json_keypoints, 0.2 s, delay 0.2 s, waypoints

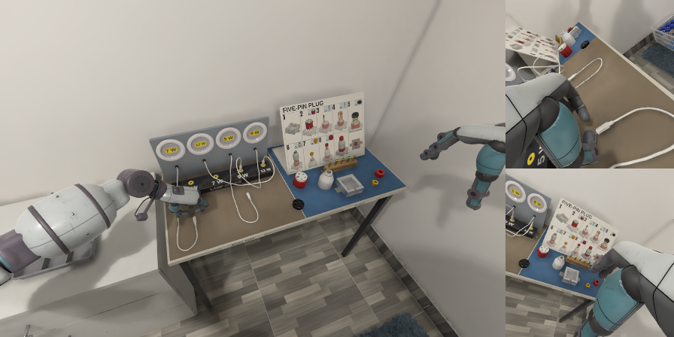R 428 -477 381, 0 0 -100, 100 0 0, 119, tips 21 -14 152, 30 130 154, 6 130 155. L 612 180 31, 9 -1 -100, -24 97 -4, 7, tips 24 -39 133, 26 -78 135, 9 -54 93. Base. Head -5 46. Camera 134 -7 748, 69 -6 -72, -9 -100 0
{"right": {"points": [427.6, -477.1, 501.3, 358.2, -476.9, 381.2, 497.2, -477.1, 381.3], "thumb": [21.3, -13.6, 151.9], "index": [29.9, 129.6, 153.6], "middle": [5.7, 130.3, 154.5]}, "left": {"points": [601.9, 181.7, 151.0, 608.9, 193.2, 31.0, 615.5, 166.6, 32.0], "thumb": [24.0, -38.6, 133.3], "index": [26.1, -78.4, 135.4], "middle": [8.6, -54.4, 92.9]}, "base": [0.0, 0.0, 0.000], "head": [-0.087, 0.802]}

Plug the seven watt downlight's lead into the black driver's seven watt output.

{"right": {"points": [427.1, -476.7, 502.1, 357.7, -476.5, 382.1, 496.7, -476.6, 382.2]}, "left": {"points": [582.2, 173.9, 125.4, 588.4, 185.5, 5.3, 594.6, 158.4, 6.3], "thumb": [24.0, -37.2, 133.3], "index": [26.0, -78.3, 135.3], "middle": [8.6, -54.1, 94.1]}, "base": [0.0, 0.3, 0.000], "head": [-0.090, 0.802]}
